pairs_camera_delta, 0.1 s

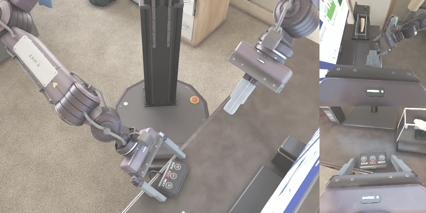R 26 169 775, 70 62 34, -42 76 -50, 110. L 145 1 638, -52 81 27, -72 -59 38, 0. Camera 1672, 0 -55 -84

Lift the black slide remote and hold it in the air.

R: position x=+2 y=+1 z=+1 rotation rx=+0.0 ry=+0.4 rz=-0.1 grip=-40 | L: position x=+0 y=+0 z=+0 grip=+1
